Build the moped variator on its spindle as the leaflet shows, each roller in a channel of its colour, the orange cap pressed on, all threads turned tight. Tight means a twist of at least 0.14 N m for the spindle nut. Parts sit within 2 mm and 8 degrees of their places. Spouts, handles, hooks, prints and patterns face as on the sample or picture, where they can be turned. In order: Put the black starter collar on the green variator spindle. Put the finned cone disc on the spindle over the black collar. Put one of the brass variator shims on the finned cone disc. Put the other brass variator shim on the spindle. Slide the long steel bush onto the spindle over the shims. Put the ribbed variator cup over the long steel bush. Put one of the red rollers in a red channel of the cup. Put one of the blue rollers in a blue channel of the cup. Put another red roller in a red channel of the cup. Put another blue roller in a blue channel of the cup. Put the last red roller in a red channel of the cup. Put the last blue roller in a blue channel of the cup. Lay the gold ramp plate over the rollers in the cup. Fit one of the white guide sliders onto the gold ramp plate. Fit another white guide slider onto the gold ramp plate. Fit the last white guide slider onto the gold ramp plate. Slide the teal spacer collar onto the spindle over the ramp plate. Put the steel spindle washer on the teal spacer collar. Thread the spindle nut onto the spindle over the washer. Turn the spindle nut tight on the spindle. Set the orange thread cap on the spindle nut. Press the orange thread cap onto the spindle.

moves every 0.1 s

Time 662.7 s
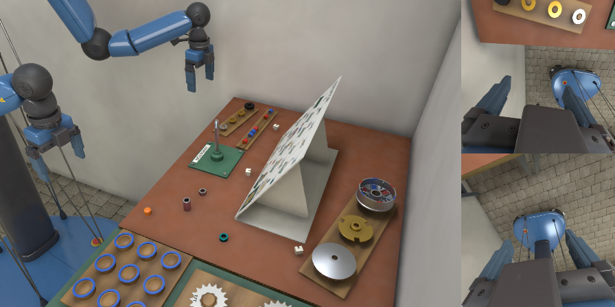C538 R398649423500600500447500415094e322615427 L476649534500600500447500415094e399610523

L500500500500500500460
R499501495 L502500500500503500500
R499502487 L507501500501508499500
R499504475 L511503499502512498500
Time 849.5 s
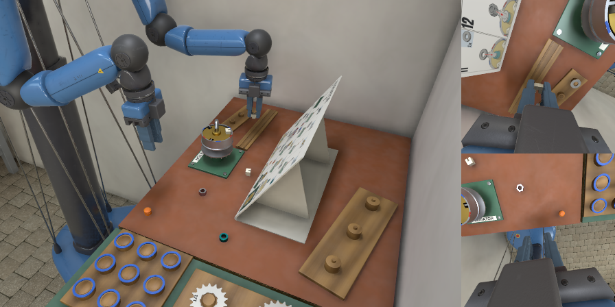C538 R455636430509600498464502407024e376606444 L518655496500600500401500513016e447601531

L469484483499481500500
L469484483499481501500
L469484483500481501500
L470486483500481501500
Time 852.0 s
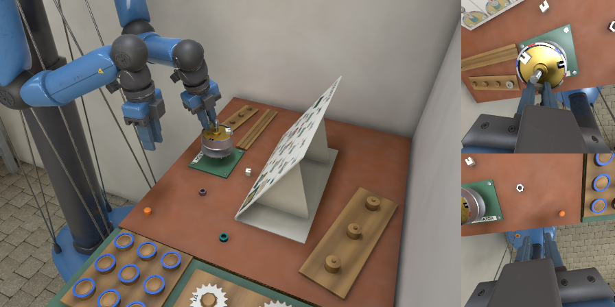C538 R455635430509600498464502407024e376606444 L487649472520597514422524443016e430604529

L499500503500503500500
L499500503500504500500
L500500502500504500500
L500500502500503500500
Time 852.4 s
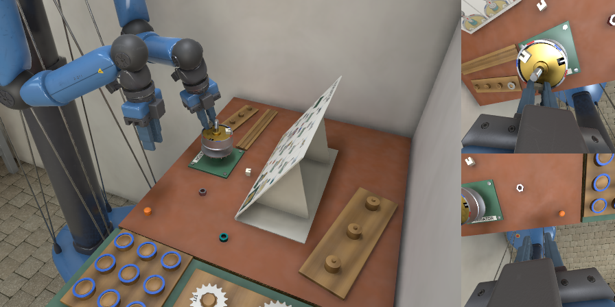C538 R454635430509600498464502407024e376606444 L486649473521597513418524447016e429605530

L500501502500502500500
hold
L499501500500497500500
L498501499500493500500
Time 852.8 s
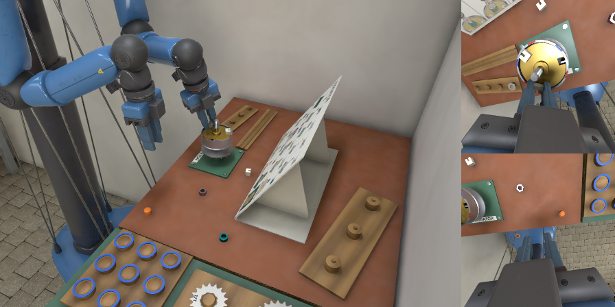C538 R455636430509600498464502407024e376606444 L486649473521597513419524447016e429605530

L497500498500491500500
L497500498500490501500
L498500498500490501500
L498500498500491501500
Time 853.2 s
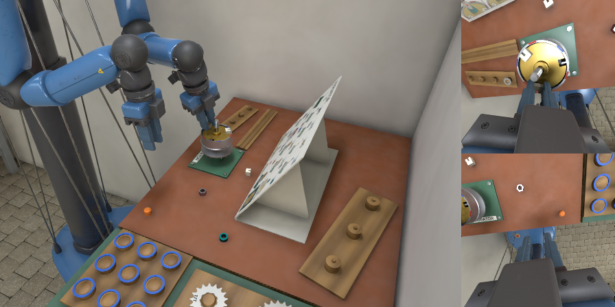C538 R455635430509600498464502407024e376606444 L485650472518597516427524436016e430604528

L498500499498493502500
L499501499496494503500
L499501500494495505500
L500501500493497506500
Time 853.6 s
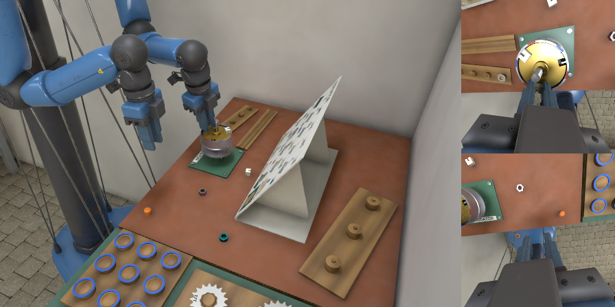C538 R455635430509600498464502407024e376606444 L485650472512599512433517428016e431604528

L500501500496499504500
hold
hold
L500500500497500503500
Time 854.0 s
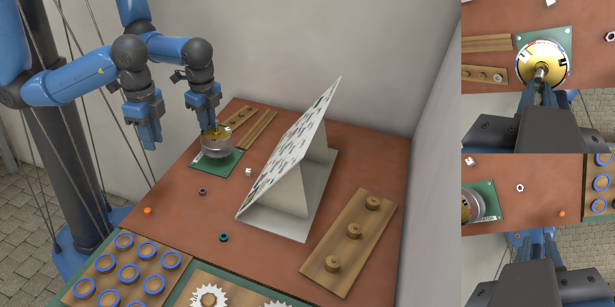C538 R455635430509600498464502407024e376606444 L485650472508599509433512427016e431604529

L501501501494500505500
L502501502494502505500
L502501502496506504500
L503501502498510502500
